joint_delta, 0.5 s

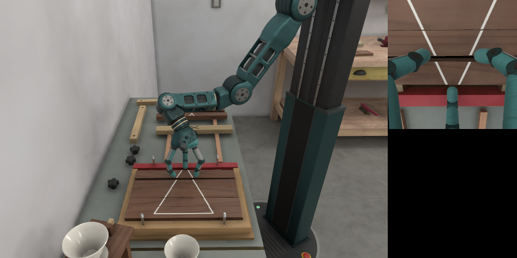R joints 10 28 66 46 -115 55, 518 31 81, 12 23 -97, 54 -83 -13, 72, tips 0 -43 152, 38 22 152, -40 23 153. Torso joints 811. Base. Camera 867 758 739, -40 -76 -52, -88 47 -1

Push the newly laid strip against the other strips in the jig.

R524410649547587622498t500500500i500500500m503498500 B500500500
